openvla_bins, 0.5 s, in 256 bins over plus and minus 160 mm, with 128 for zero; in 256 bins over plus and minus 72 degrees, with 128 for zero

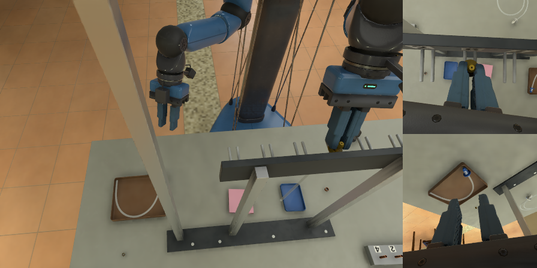R -95 -30 713, -11 86 50, 91 29 -31, 26. L 238 10 434, -3 85 53, -100 -4 2, 10. Camera 794, 0 -54 -84

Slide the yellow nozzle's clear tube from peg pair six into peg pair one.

128 128 128 128 128 128 71 126 109 131 127 127 129 0
